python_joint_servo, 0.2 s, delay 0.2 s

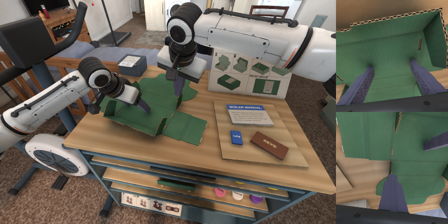R joints 98 7 -91 71 79 -82 88, 600 9 105, 37 3 -93, 36 92 17, 0. L joints 58 39 -53 98 52 -79 26, 601 171 19, 49 -19 -85, 35 93 0, 84. Torso joints 278. Base. Head 5 44. Camera 151 7 431, 72 6 -69, 9 -100 0
right.servo_j([1.717, 0.119, -1.587, 1.237, 1.377, -1.432, 1.538])
right.gripper.move(0.000)
left.servo_j([1.005, 0.672, -0.926, 1.717, 0.916, -1.381, 0.461])
left.gripper.move(0.084)
torso.move(0.278)
base.move(0.000, 0.000, 0.000)
head.move(0.089, 0.766)

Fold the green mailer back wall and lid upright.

right.servo_j([1.624, 0.052, -1.595, 0.889, 1.361, -1.298, 1.279])
left.servo_j([0.997, 0.668, -0.938, 1.699, 0.923, -1.385, 0.451])
